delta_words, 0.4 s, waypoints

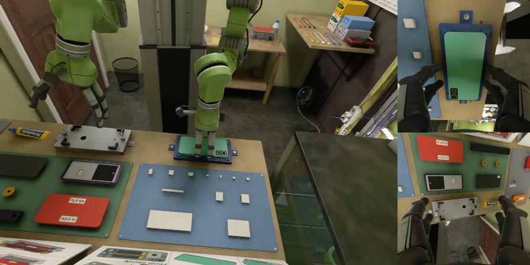R -290 348 404, -32 94 -10, -95 -31 5, 126, tips 18 -74 147, 18 74 147, -18 74 147, -18 -74 147. L 51 510 462, 0 100 0, 5 0 100, 82, tips 19 49 146, 18 -49 146, -18 -49 146, -18 49 147. Base. Camera 550, 5 71 70, 100 -7 0

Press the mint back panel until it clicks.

R right 0 tipaway 0t500500500i500500500m500500500r500500500 L right 1 down 15 tipaway 0t500500500i500499500m500500500r500500500 B500500500
